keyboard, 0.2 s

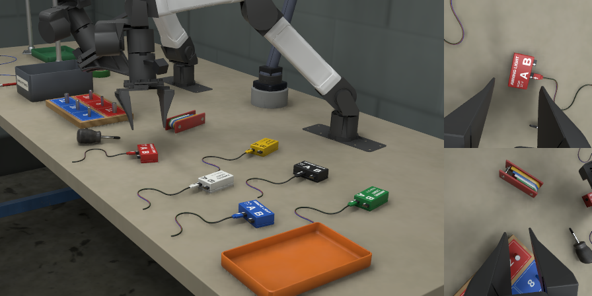R -211 352 1452, 54 80 -24, 0 -28 -96, 31. L -143 401 1210, 6 97 -23, -97 0 -26, 63. Camera 472, 1 35 94, 100 -2 0

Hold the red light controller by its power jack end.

L> f1
